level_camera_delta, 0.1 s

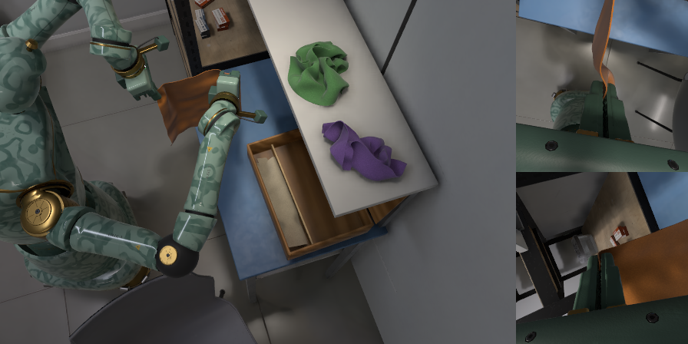R -58 888 643, 12 41 90, -6 91 -40, 2. L -253 881 588, 20 98 7, 30 0 -95, 2. Base. Camera 1144, 0 92 40, 100 0 0

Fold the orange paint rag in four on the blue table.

R500500500500500500499 L500500500500500500498 B500500500
